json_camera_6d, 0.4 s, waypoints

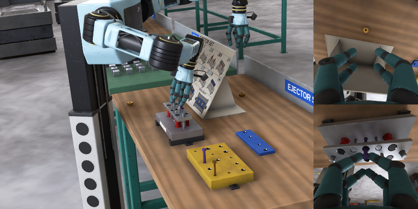R 76 -14 1717, -26 93 27, 16 32 -93, 8, tips 19 -12 130, 19 12 131, -19 5 128, -19 -7 128. L 355 -268 1990, 0 95 31, 41 28 -87, 36, tips 19 26 131, 19 -26 131, -19 -26 131, -19 26 131. Base. Camera 1521, -8 -94 -34
{"right": {"position": [0.076, -0.014, 1.717], "rotation": [0.954, 0.195, 0.229, 0.159, 0.320, -0.934], "gripper": 0.008, "thumb": [0.019, -0.012, 0.130], "index": [0.019, 0.012, 0.131], "middle": [-0.019, 0.005, 0.128], "ring": [-0.019, -0.007, 0.128]}, "left": {"position": [0.355, -0.268, 1.990], "rotation": [0.912, -0.130, 0.390, 0.410, 0.279, -0.868], "gripper": 0.036, "thumb": [0.019, 0.026, 0.131], "index": [0.019, -0.026, 0.131], "middle": [-0.019, -0.026, 0.131], "ring": [-0.019, 0.026, 0.131]}, "base": [0.000, 0.000, 0.000]}

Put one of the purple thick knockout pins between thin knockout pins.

{"right": {"position": [0.077, -0.005, 1.720], "rotation": [0.952, 0.204, 0.230, 0.156, 0.323, -0.933], "gripper": 0.000, "thumb": [0.019, -0.004, 0.127], "index": [0.019, -0.003, 0.124], "middle": [-0.019, -0.002, 0.124], "ring": [-0.019, 0.001, 0.124]}, "left": {"position": [0.355, -0.268, 1.990], "rotation": [0.912, -0.130, 0.390, 0.411, 0.280, -0.868], "gripper": 0.036, "thumb": [0.019, 0.026, 0.131], "index": [0.019, -0.027, 0.131], "middle": [-0.019, -0.026, 0.132], "ring": [-0.019, 0.026, 0.131]}, "base": [0.000, 0.000, 0.000]}
